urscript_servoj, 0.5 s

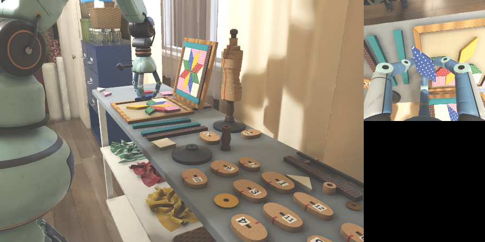R joints -38 35 99 -7 41 -10, 394 320 102, 0 -1 -100, 59 81 -1, 44, tips 0 -31 146, 27 15 147, -25 15 147. Torso joints 286. Base. Camera 29 -767 394, 41 85 -33, 90 -43 -1
servoj([-0.6650, 0.6122, 1.7230, -0.1302, 0.7168, -0.1822])
rq_move(175)
set_thumb([0.000, -0.031, 0.146])
set_index([0.027, 0.015, 0.147])
set_middle([-0.025, 0.015, 0.147])
set_torso([0.286])
set_base([0.000, 0.000, 0.0000])

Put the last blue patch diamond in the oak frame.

servoj([-0.7603, 0.8394, 1.4645, -0.1236, 0.7496, -0.0732])
rq_move(202)
set_thumb([0.000, -0.030, 0.146])
set_index([0.024, 0.014, 0.145])
set_middle([-0.023, 0.013, 0.146])
